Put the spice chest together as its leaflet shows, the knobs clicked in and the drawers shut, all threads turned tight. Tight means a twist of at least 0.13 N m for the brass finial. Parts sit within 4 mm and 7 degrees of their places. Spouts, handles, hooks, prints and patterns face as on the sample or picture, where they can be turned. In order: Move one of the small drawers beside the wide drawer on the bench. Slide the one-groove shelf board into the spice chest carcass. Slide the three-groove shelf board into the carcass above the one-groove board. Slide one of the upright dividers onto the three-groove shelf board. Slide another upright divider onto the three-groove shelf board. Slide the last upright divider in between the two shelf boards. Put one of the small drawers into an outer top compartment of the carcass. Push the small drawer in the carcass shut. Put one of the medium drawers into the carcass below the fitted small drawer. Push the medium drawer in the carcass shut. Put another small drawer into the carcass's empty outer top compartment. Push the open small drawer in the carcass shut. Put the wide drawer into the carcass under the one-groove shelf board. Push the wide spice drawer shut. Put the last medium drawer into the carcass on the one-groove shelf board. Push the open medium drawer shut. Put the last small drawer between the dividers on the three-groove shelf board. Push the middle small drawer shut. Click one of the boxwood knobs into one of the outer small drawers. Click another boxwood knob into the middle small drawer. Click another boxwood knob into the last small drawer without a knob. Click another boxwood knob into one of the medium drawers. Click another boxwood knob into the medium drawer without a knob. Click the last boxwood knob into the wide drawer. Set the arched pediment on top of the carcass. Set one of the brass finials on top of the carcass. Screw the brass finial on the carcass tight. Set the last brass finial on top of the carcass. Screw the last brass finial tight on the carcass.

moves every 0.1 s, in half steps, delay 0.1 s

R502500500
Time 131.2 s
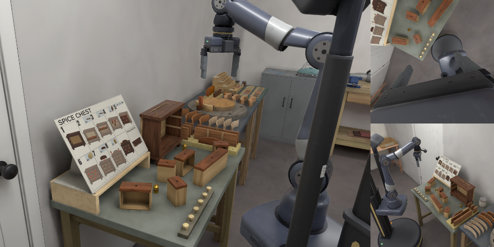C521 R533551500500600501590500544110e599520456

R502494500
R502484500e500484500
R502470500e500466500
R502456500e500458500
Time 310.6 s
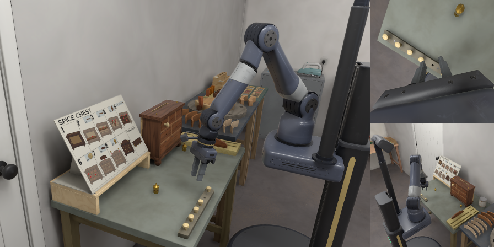C521 R520648493485598490452502588037e570519520

R519534467513482484500
R508528492
R502516500
R500506500
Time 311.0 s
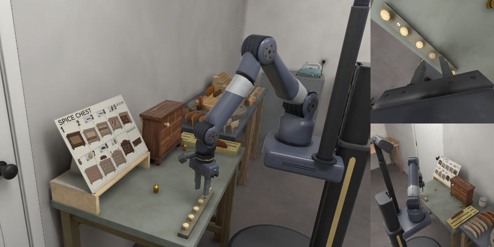C521 R524655484500600500439500579037e567528511

R502504502
hold
hold
hold
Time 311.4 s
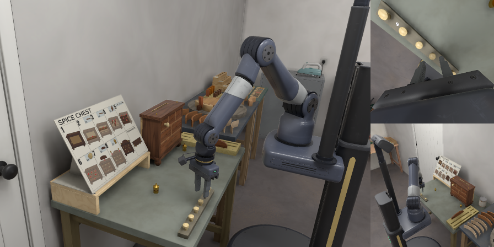C521 R524657484499600500439500580037e566529511

R500514502500498500500
R500530502500498500496
R500538502
R502536502
R502528502
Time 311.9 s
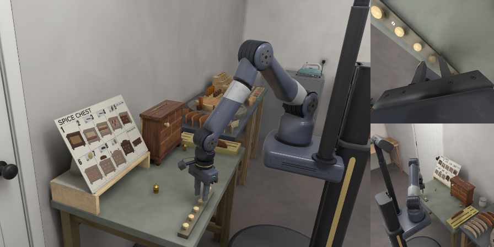C521 R524661484500600500439500579033e564533510

R502520502
R500510500
hold
hold
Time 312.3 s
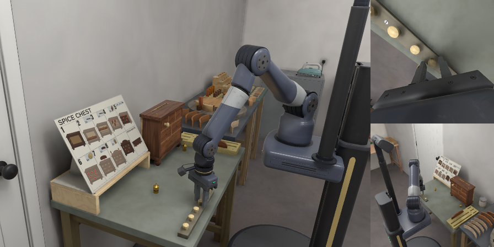C521 R524667484500600500439500579033e562536508

R502498502500500500476
hold
hold
hold
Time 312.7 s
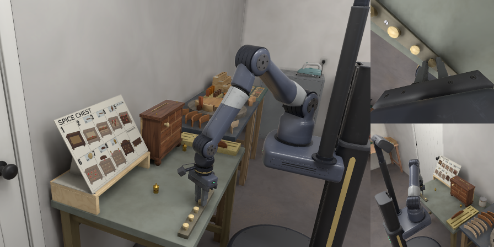C521 R524667484500600500439500579019e562536508

hold
hold
R502486500
R502472502
R500464510498502504500
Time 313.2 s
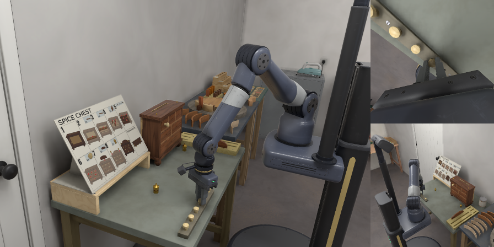C521 R524665484500600500439500579018e562535509

R497460520494506508500
R490462548489516516500
R483466577483526525500
R477466597479530535500
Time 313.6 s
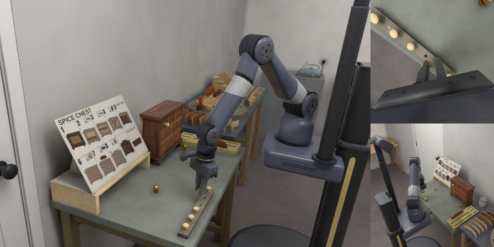C521 R522657492490599494446500584018e565527514

R476466603481530541500
R476464611486528545500
R474462615488528546500
R472458621490532548500
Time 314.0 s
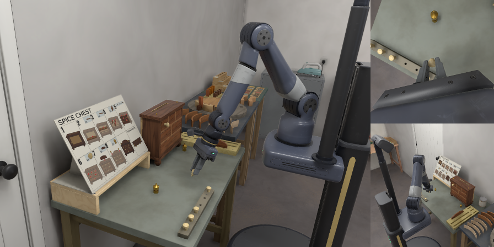C521 R517650515458590487466498594018e568518529

R471456629492536550500
R471454635494540554500
R473454633496540554500
R475454635498540556500
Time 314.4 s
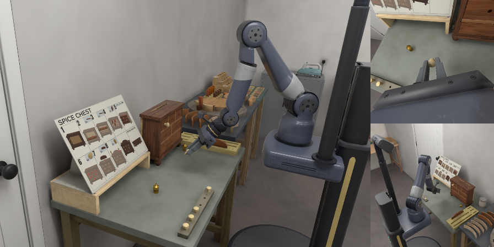C521 R511641539429570494490497599018e566516544

R475452637502540560500
R477450635508538562500
R479450631512536562500
R476456615514530556500
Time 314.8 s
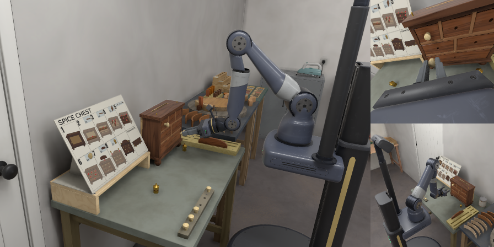C521 R505629572407529522523499597018e557526557

R473466595514524548500
R472478561509514530500
R473492531502506514500
R482498511500502504500
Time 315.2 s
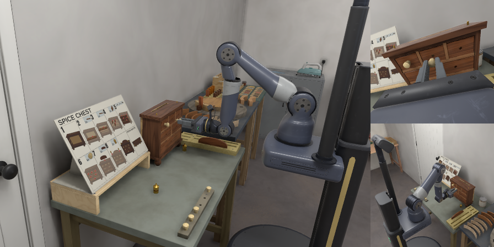C521 R499623589407500537537500593018e550538568

R492500504
R496498502
hold
R500498500
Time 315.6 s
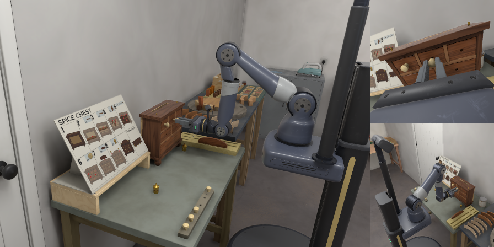C521 R497623590407499537537500593018e550539569

hold
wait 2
R498500502
R494500504
R492500506
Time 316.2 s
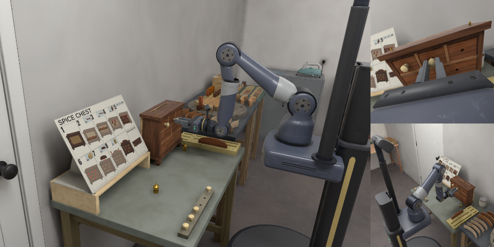C521 R496623590407499537537500593018e550539569

R492498506
R490498504
R492498504
hold
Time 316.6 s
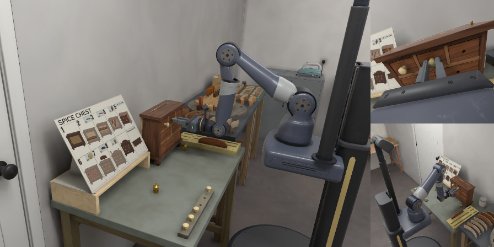C521 R494623591407499537537500593018e550539569

R500498502
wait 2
R490498504
R482498509
R476498511
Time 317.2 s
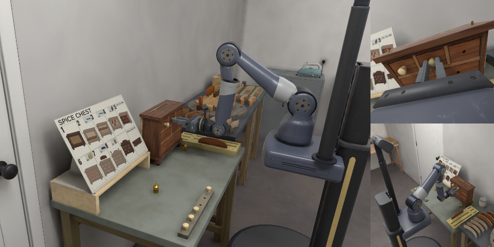C521 R494623592407500537537500593018e550539569

R472498513
R472498513
hold
hold
R482498509
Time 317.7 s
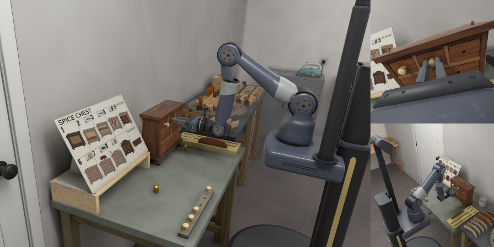C521 R494623592407500537537500593018e550539569

R490498504500500500513
R492498504
hold
R504498500
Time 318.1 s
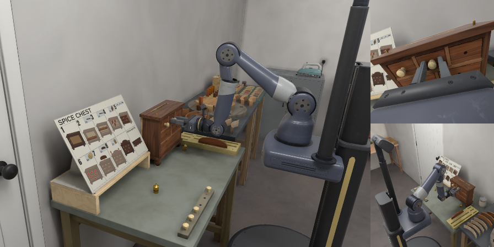C521 R492623592407500537537500593031e550539569

hold
hold
R506500498
R524500491
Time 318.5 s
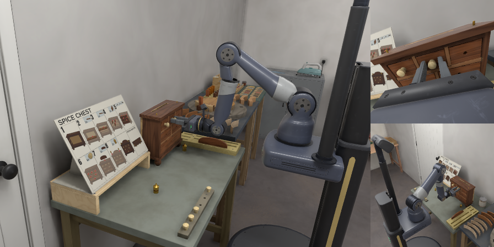C521 R492623592407500537537500593031e550539569

R543502478500498496500
R550510452495492480500
R545522426493484460500
R539530411492476446500
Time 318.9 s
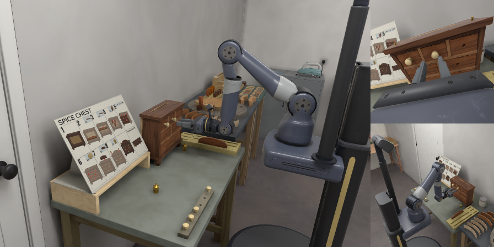C521 R501625584406511533533498594031e551536567

R537536403492472440503
R538536397496470442500
R540536392500466444500
R540536394502462444500
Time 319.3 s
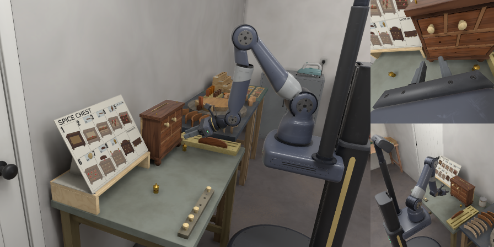C521 R509633563415550513510492599034e561520556

R544534394504460444500
R546532394506462444500
R546532394506464444500
R546532396506466446500
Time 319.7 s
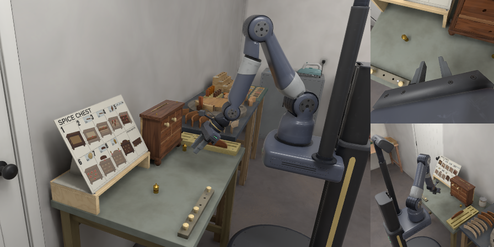C521 R519641539442581495478490597034e571511546

R544530400508470448503
R545526402510470448500
R543524406514468451500
R535528425515470459500
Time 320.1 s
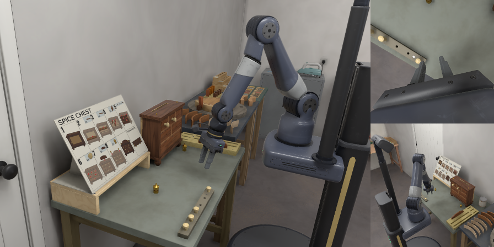C521 R529647518479598493453496588037e573512534

R528536445513474470500
R517534469507482482500
R508526490
R502516498500498498500
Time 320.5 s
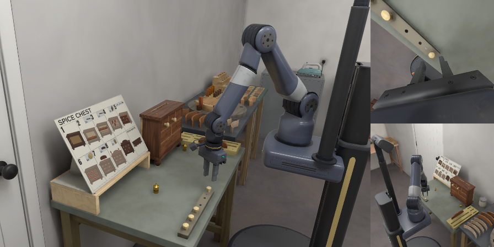C521 R534655507499600500439499579037e569519523

R500510500
hold
R502502502
hold
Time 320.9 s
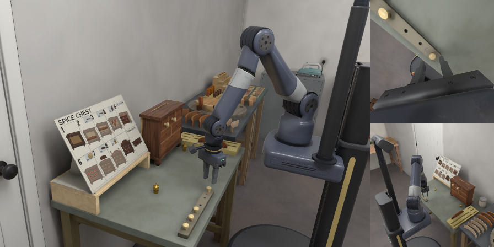C521 R534657507500600500438500579037e567521522

hold
hold
R500514502
R500530502500502500497
R500538500
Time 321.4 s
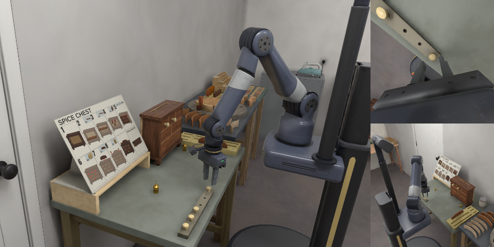C521 R534659507500600500439500579037e566522522

R500536500
R500530502
R500520502
R502510500
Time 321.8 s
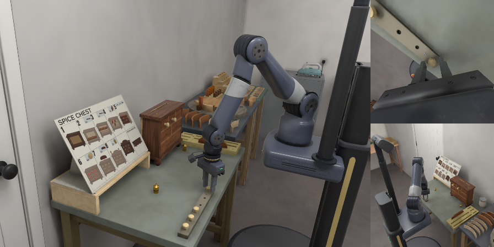C521 R533666507500600500439500579034e562528520

hold
hold
R500498502498500500475
hold
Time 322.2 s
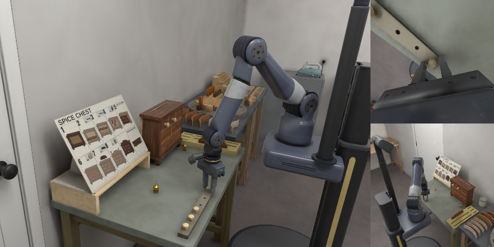C521 R534667507500600500439500579034e561529520

R502498502
hold
hold
hold
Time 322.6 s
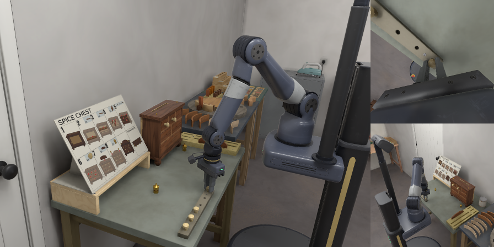C521 R534667507500600499439500579018e561529520

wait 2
R500486502
R500472504500500502500
R499460514498504506500
R495456530496510512500
R484458565491520526500
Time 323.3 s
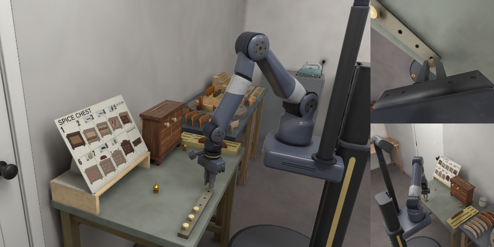C521 R533664508499600499439500579018e564525522

R475460597487528540500
R472460613486532547500
R472462613488534546500
R472462615492534546500
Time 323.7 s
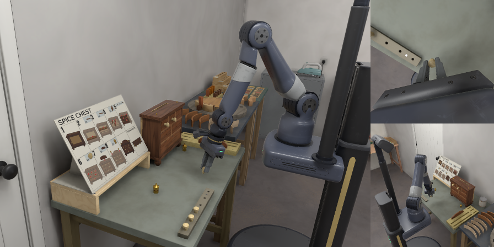C521 R528653527471595493457493590018e568516536

R470460623496534548500
R472458621496536550500
R474458619496536550500
R474458621498536552500
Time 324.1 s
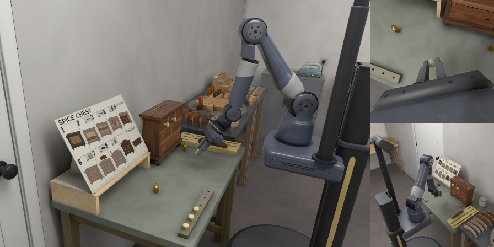C521 R522645552439579499485489598018e568514552

R474456621500536552500
R476456623500534554500
R478456619502530556500
R480454619504528558500
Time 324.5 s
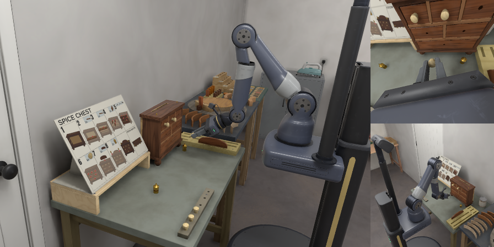C521 R517636575417554514511491599018e563521569

R480454615508526560500
R478462601510520554500
R473470581509514542500
R474482551505508526500
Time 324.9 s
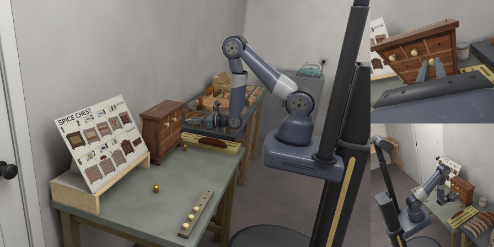C521 R512626602407511534534498594018e558535585

R477492527502504512500
R484498511
R492498504
R496498502
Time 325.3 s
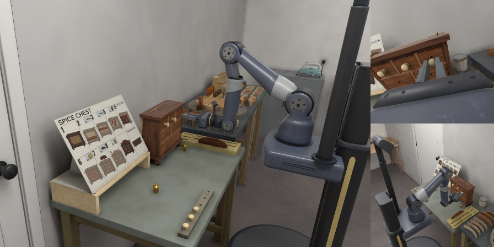C521 R506623609407499538538500593018e557539589

hold
R500500500
hold
hold
hold
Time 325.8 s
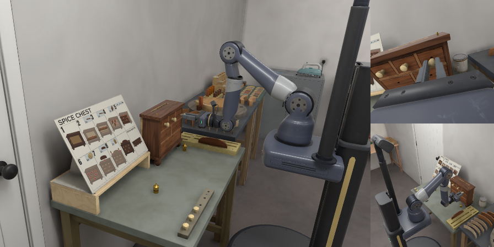C521 R505623609407499538538500593018e557539589

R494498500
R488498502
R488498504
R492500504
R492498504
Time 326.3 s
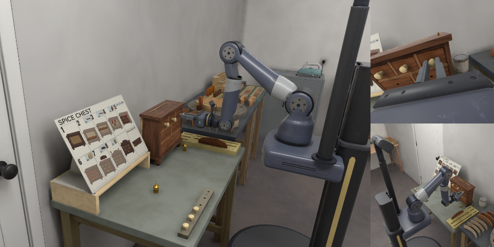C521 R503623610407499538538500593018e557539588

R492498504
hold
hold
hold
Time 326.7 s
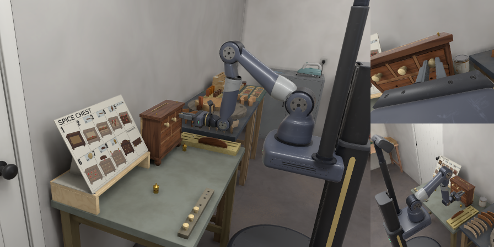C521 R502623611407499538538500593018e557539588

R492500504
R484500507
R476498511
R472498513
R472498513
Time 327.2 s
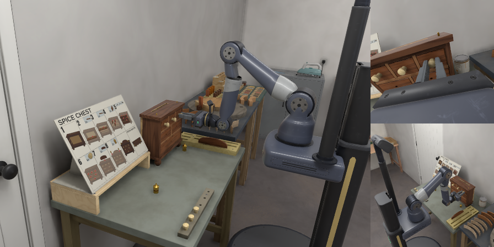C521 R501623611407499538538500593018e557539588

hold
hold
R482498509
R492498504500500500513
hold
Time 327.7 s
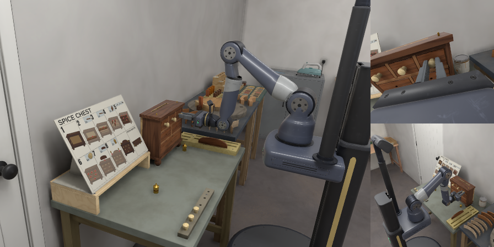C521 R501623611407499538538500593018e557539588

R494500502
hold
hold
hold
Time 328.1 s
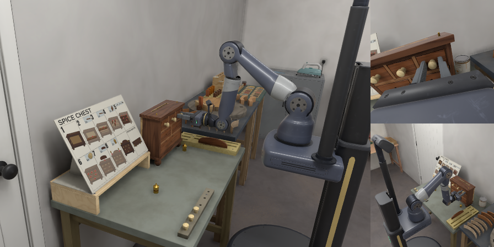C521 R500623611407499538538500593031e557539588

R506498500
R526498491
R543500474500498496500
R540510439493492480500
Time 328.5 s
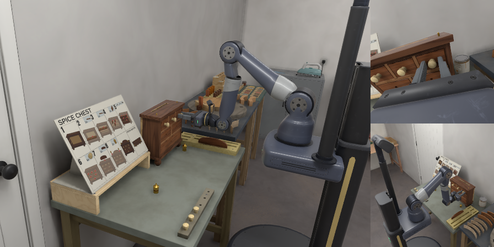C521 R501623611407499538538500593031e557539588

R527522403487484462500
R516526381486478454500
R509528372488476450500
R507530368490474450500
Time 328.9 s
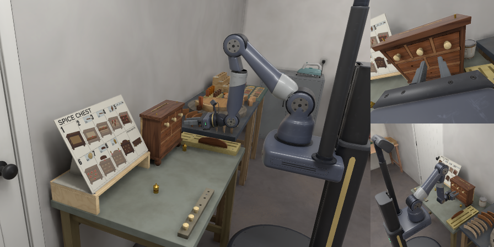C521 R508627592407524527528499596031e559529577

R509530368492470452503
R511526372496470454500
R511526370498468456500
R511526368501468458500
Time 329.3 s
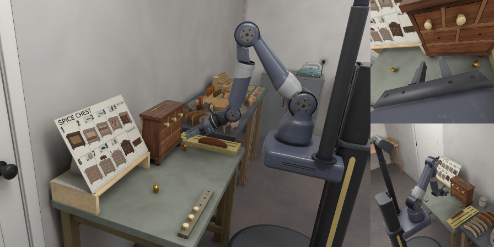C521 R510633567416553509509498600034e566516558

R511524374503470460500
R513524371505468460500
R516522375505468460500
R513522373507468460500
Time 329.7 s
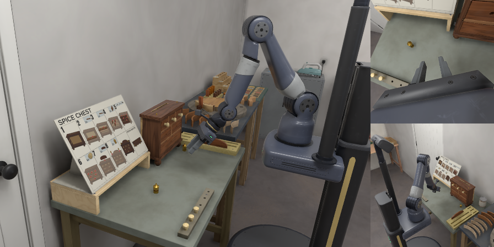C521 R512639538436576493486497599034e571512543

R514522377511470462500
R515524369515470461500
R517522367515470463500
R517520371515472465500
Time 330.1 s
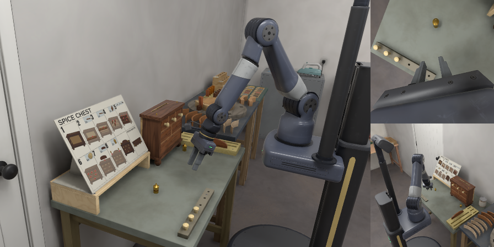C521 R515645507467594488459497591034e572515528

R516520379515476465500
R514524393513480470500
R511530412511484476500
R508532448507490486500
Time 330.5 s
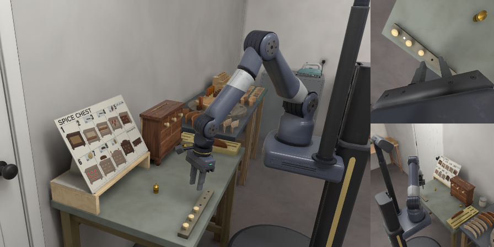C521 R519650480493600496443499582034e568526512

R503530480
R502520498
R500510502
R500504502
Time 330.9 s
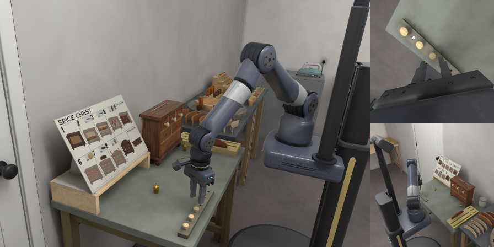C521 R520656473499600500439500579034e566534506

R500502502
hold
hold
hold
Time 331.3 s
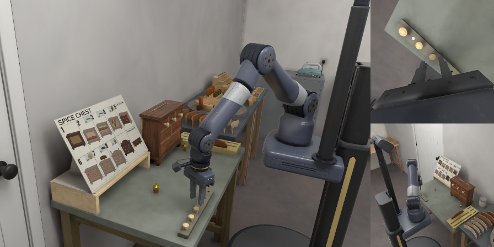C521 R519657473499600500439500579034e565534505

R502514502
R502530502
R500538502
R500534502
R502528502
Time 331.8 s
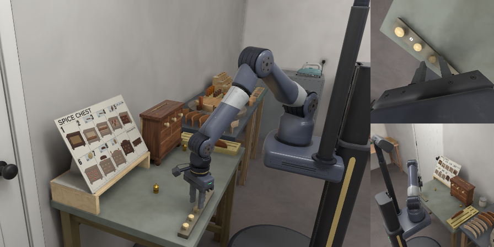C521 R519662473499600500439500579034e564538504

R502520500
R502510500
hold
hold
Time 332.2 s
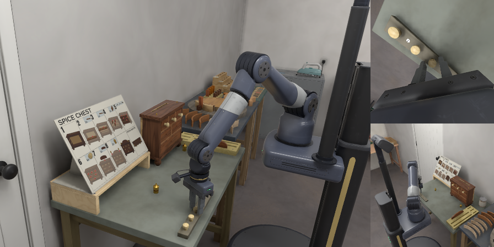C521 R519667473499600500439500579034e562541503

R500498502500498500475
hold
hold
R502498500
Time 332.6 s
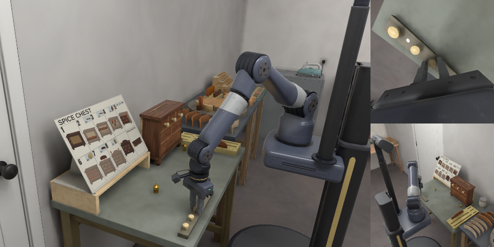C521 R519667473499600500438500579026e562541503

hold
hold
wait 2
R500486502
R500472504500502500500
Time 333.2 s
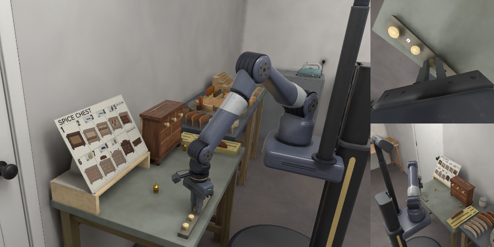C521 R519667473499600500438500579018e562541503

R500462510496504502500
R497462522492508506500
R490468552485522515500
R481478581477532525500
